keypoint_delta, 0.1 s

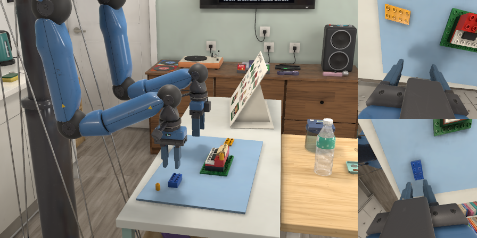R -33 610 1296, 1 100 0, 96 -1 -26, 30. L 66 616 1610, 0 100 -1, -26 -1 -97, 72. Base. Camera 700, -1 33 94, 100 2 0

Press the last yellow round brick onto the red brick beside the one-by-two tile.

R464530481499500499499501499 L500500500500500500500500500 B500500500
